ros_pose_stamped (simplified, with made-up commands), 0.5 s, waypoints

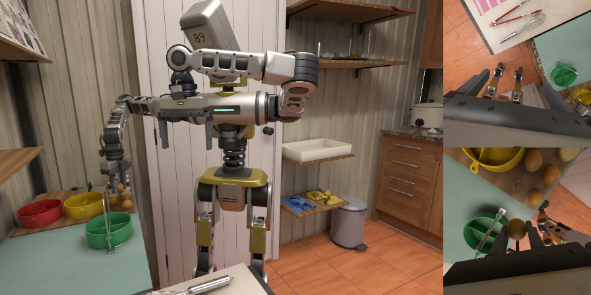R 209 -406 134, 0 -1 -100, -99 13 0, 36. L 402 -31 364, 0 0 -100, 0 -100 0, 110. Base. Camera 983 212 503, -94 -24 -23, -24 97 -3
right_pose: {position: {x: 0.2093, y: -0.4058, z: 0.1338}, orientation: {x: 0.658, y: -0.753, z: 0.002, w: 0.003}}
right_gripper: {position: 0.0362}
left_pose: {position: {x: 0.4021, y: -0.0309, z: 0.3641}, orientation: {x: -1.000, y: 0.000, z: 0.000, w: 0.000}}
left_gripper: {position: 0.1100}
base: {forward: 0.0000, left: 0.0000, turn_left: 0.000}

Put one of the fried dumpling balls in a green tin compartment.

right_pose: {position: {x: 0.3071, y: -0.3354, z: 0.1115}, orientation: {x: 0.658, y: -0.753, z: 0.001, w: -0.002}}
right_gripper: {position: 0.0356}
left_pose: {position: {x: 0.4025, y: -0.0310, z: 0.3639}, orientation: {x: -1.000, y: 0.000, z: 0.000, w: 0.000}}
